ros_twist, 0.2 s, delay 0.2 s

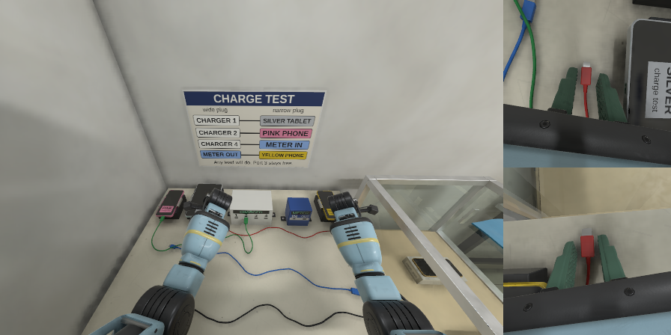R 515 -406 16, 6 -52 -85, -99 -13 0, 28. L 527 218 16, 8 51 -86, 99 -17 -1, 25. Base. Camera 107 0 633, 81 0 -59, 0 -100 0

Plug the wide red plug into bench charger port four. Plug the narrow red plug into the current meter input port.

right_twist: {linear: {x: -0.001, y: 0.000, z: -0.002}, angular: {x: -0.01, y: -0.02, z: -0.01}}
right_gripper: {position: 0.000}
left_twist: {linear: {x: 0.000, y: 0.000, z: 0.000}, angular: {x: 0.00, y: -0.02, z: 0.00}}
left_gripper: {position: 0.000}
cmd_vel: {linear: {x: 0.000, y: 0.000}, angular: {z: 0.00}}
